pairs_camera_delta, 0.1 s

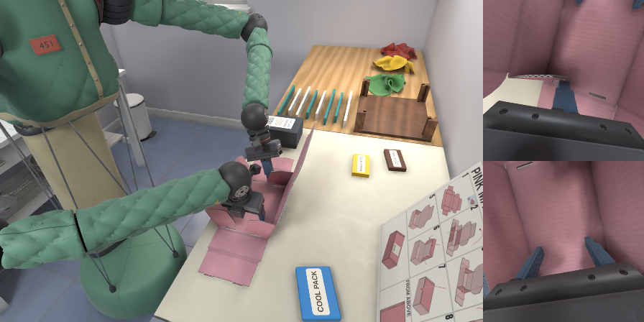R 18 157 917, 18 54 82, 93 17 -31, 80. L 97 57 1024, 27 94 21, -88 15 45, 0. Base. Camera 699, -6 -79 -61

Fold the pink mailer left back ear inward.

R: position x=+0 y=+5 z=+3 rotation rx=-0.3 ry=-0.1 rz=+0.2 | L: position x=+5 y=+24 z=-29 rotation rx=+5.4 ry=-0.7 rz=-1.3 | base forward=+0 left=+0 turn_left=+0.0
